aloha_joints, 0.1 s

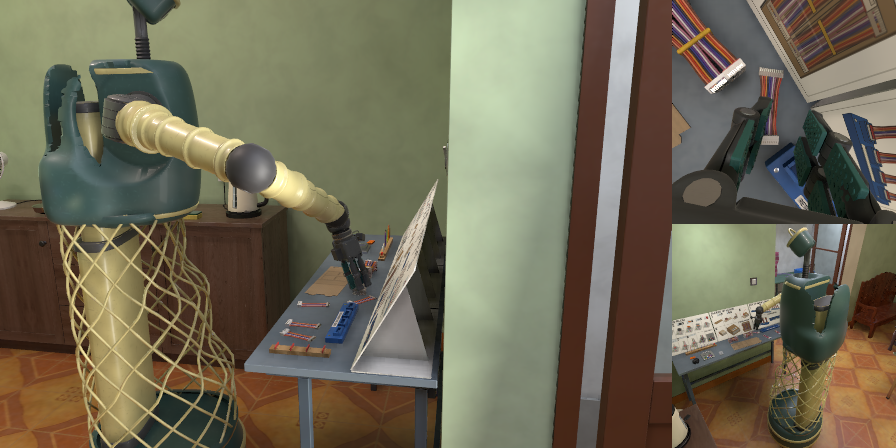R joints 78 40 70 106 52 64 48, 719 -134 72, 31 -4 -95, 50 -84 20, 35. Torso joints 807. Base. Camera 745 -1822 675, -5 97 -24, 100 5 -2
[1.356, 0.696, 1.223, 1.857, 0.902, 1.124, 0.846, 0.31, 0.807, 0.000, 0.000, 0.000]

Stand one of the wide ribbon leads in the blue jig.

[1.379, 0.640, 1.230, 1.722, 1.231, 1.122, 0.531, 0.32, 0.807, 0.000, 0.000, 0.000]
